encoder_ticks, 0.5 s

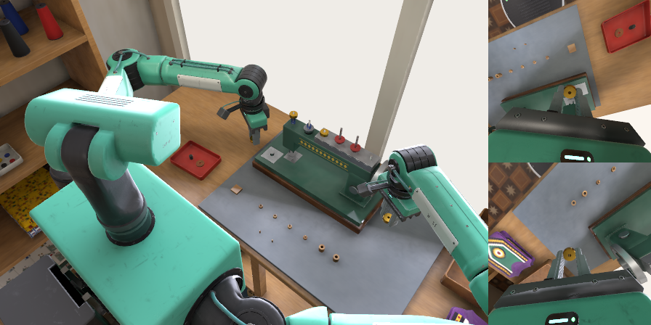R joints 95 54 -95 111 -88 88 -97, 547 -265 240, 1 0 -100, 45 89 1, 23. L joints 88 43 -86 111 89 -93 39, 539 177 241, 0 0 -100, 48 88 0, 23. Torso joints 733. Base. Camera -33 -382 1068, 44 47 -76, 68 -73 -6
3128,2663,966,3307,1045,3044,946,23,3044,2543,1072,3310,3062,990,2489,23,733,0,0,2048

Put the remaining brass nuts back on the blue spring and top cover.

3179,2489,985,3119,1107,3092,1146,0,3114,2392,1099,3091,3112,925,2659,0,737,0,0,2048
